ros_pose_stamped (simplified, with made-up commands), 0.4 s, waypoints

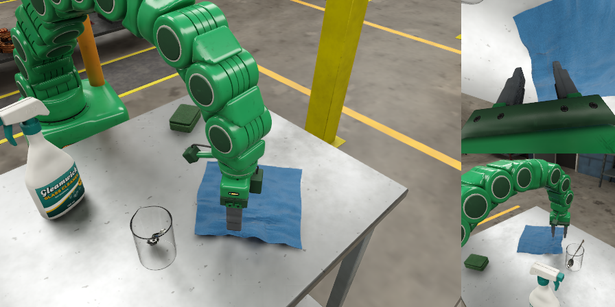R 755 213 61, -1 0 -100, -77 64 1, 49. Camera 1151 -48 618, -65 40 -64, 53 85 1
pose: {position: {x: 0.7546, y: 0.2131, z: 0.0611}, orientation: {x: 0.424, y: -0.905, z: -0.001, w: 0.004}}
gripper: {position: 0.0485}

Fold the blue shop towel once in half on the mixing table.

pose: {position: {x: 0.7547, y: 0.2137, z: 0.0129}, orientation: {x: 0.413, y: -0.911, z: -0.011, w: 0.005}}
